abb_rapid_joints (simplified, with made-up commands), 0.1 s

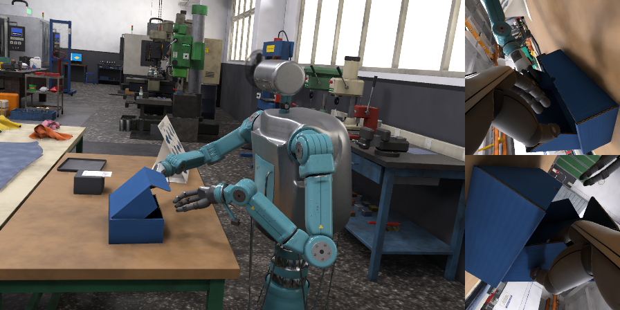R joints 45 49 -54 110 41 -10 -66, 592 -122 118, 97 15 -20, -15 99 3, 0, tips 17 41 122, 24 53 123, 5 55 123. L joints 5 24 -15 141 36 -52 -81, 463 117 120, 92 -5 -39, 3 100 -6, 29, tips 15 -25 124, 21 -69 126, 4 -69 125. Torso joints 244. Base. Camera 713 1451 577, -29 -94 -20, -96 27 9
T_ROB_R: MoveAbsJ [45.3,48.6,-53.7,109.8,40.6,-10.3,-66.3], v10, fine, tool0;
T_ROB_R: g_MoveTo 0.0;
T_ROB_R: Set_thumb [16.8,41.2,121.7];
T_ROB_R: Set_index [23.9,52.7,123.2];
T_ROB_R: Set_middle [4.7,55.0,122.8];
T_ROB_L: MoveAbsJ [5.3,24.2,-14.6,140.5,36.1,-52.1,-80.6], v10, fine, tool0;
T_ROB_L: g_MoveTo 29.4;
T_ROB_L: Set_thumb [15.3,-24.8,124.0];
T_ROB_L: Set_index [21.4,-69.0,125.5];
T_ROB_L: Set_middle [3.9,-69.3,125.2];
Set_torso [244.5];
Set_base [0.0,0.0,0.0];

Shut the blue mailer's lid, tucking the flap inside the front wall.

T_ROB_R: MoveAbsJ [45.5,48.6,-54.0,109.5,40.7,-10.5,-66.4], v40, fine, tool0;
T_ROB_R: Set_thumb [18.3,61.6,112.2];
T_ROB_R: Set_index [20.0,38.8,116.2];
T_ROB_R: Set_middle [4.7,53.1,121.8];
T_ROB_L: MoveAbsJ [11.9,12.5,-23.8,143.4,16.0,-71.3,-72.3], v500, fine, tool0;
T_ROB_L: g_MoveTo 29.6;
T_ROB_L: Set_thumb [15.4,-24.5,124.1];
T_ROB_L: Set_index [21.4,-69.1,125.5];
T_ROB_L: Set_middle [3.9,-69.5,125.2];
Set_base [0.1,-0.2,0.0];
